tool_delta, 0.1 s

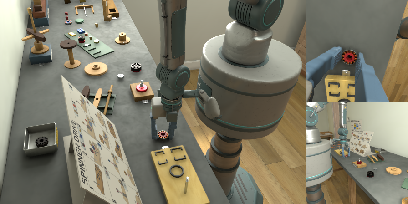R 67 692 666, 1 100 0, 100 -1 7, 39. Base. Camera 704, 1 64 77, 100 -2 0

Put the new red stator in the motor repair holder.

R500500493500500500462 B500500500
